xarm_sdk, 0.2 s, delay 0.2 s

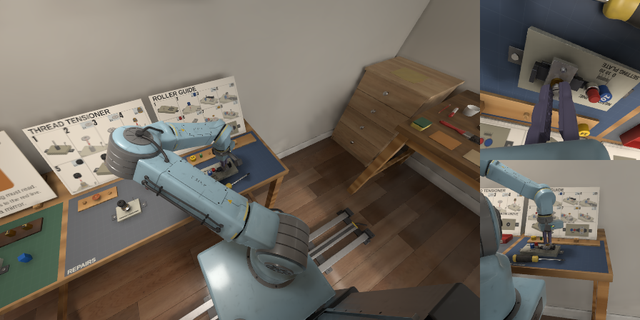R 485 -26 57, 0 -1 -100, -56 83 -1, 9. Camera 6 148 713, 55 -30 -78, -48 -88 0
arm.set_servo_cartesian([484.6, -26.1, 56.8, -179.6, -0.1, -145.8])
arm.set_gripper_position(109)

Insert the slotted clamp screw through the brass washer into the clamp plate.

arm.set_servo_cartesian([488.5, -24.8, 54.8, -179.5, 0.2, -191.3])
arm.set_gripper_position(2)
